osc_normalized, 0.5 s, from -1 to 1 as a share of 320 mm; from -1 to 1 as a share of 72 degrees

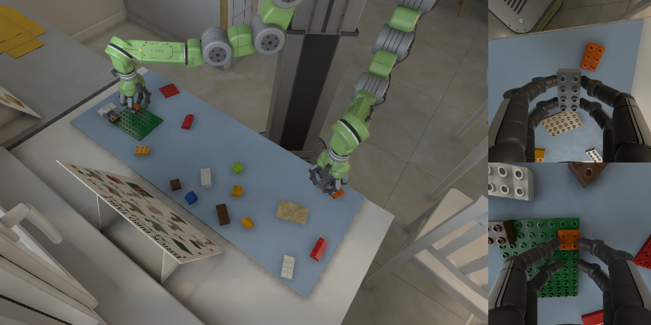R 126 -706 40, -4 0 -100, -82 57 3, 23, tips 19 -20 147, 18 19 147, -18 18 147, -18 -18 147. L 494 -47 77, 0 0 -100, 72 69 0, 25, tips 19 19 146, 18 -22 146, -18 -21 146, -18 20 146. Base. Camera 1021 -367 919, -58 6 -81, 3 100 6

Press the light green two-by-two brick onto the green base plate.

[0.072, 0.095, 0.110, 0.002, -0.006, 0.020, 0.50, 0.000, -0.010, 0.000, 0.000, 0.017, -0.002, 0.000, 0.018, 0.000, 0.000, -0.018, 0.000, 0.000, 0.000, 0.000, 0.000, 0.000, 0.000, 0.84, 0.000, 0.000, 0.000, 0.000, 0.000, 0.000, 0.000, 0.000, 0.000, 0.000, 0.000, 0.000, 0.000, 0.000, 0.000]
